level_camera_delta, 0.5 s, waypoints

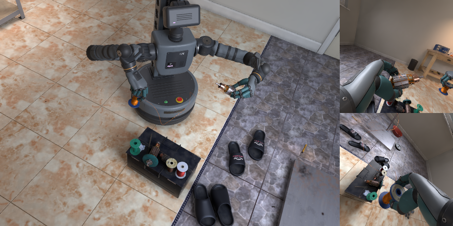R -42 1019 903, -14 99 -9, 79 6 -61, 27, tips 16 24 123, 24 70 125, 6 64 125, -10 43 55, -22 42 50. L 400 969 925, -89 42 -19, -7 28 96, 34, tips 10 -20 124, 23 -70 125, 6 -69 125, -10 -43 56, -22 -42 51. Camera 1595, 9 78 62, 99 -11 0

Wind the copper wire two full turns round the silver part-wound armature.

R483515467509537488485t502525493i498485496m499488495r500500500l500500500 L484518503515508514485t507463488i498516495m499515493r500501500l501501501
